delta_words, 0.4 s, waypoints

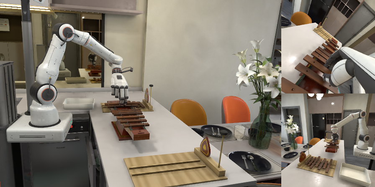R -103 432 1489, 0 100 -2, 30 -2 -95, 19, tips 22 46 176, 34 87 178, 8 87 178, -15 61 79, -31 60 72. Base. Camera 589, 1 24 97, 100 -5 0

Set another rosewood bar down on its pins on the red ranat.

R down 14 tipaway 0 close 14t502525492i498488496m499488495r500500500l501499501 B500500500
